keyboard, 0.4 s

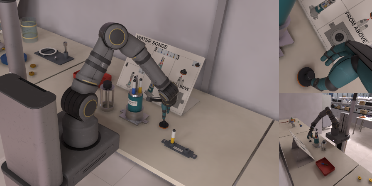R 173 822 1152, -1 100 1, 27 -1 96, 40, tips 13 13 104, 20 65 106, 5 65 106. Base. Camera 889, 4 53 85, 100 -7 0

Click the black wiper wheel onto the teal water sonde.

> f5 e1
